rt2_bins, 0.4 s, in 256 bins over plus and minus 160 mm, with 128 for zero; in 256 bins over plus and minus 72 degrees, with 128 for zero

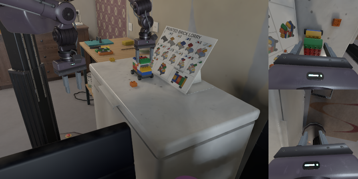R 362 -230 123, 0 0 -100, -50 -86 0, 38. L 531 223 114, -1 0 -100, -73 -68 0, 75. Base. Camera 802 -813 475, -27 84 -46, 95 31 0

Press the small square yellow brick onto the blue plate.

0 128 128 128 128 128 128 166 127 129 142 128 128 130 80 128 128 128
